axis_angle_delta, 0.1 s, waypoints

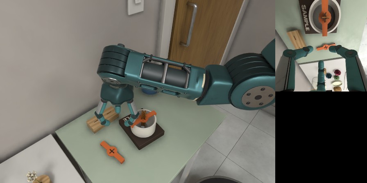R 570 126 131, 3 7 -100, -50 86 5, 52, tips 0 -35 152, 30 17 152, -30 17 152. Camera 350 416 558, 34 -67 -66, -89 -46 1

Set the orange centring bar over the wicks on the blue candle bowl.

position: -0.3 4.3 -1.6; rotation: -0.26 0.06 0.96 14.4; thumb: 0.0 0.0 0.0; index: 0.0 0.0 0.0; middle: 0.0 0.0 0.0
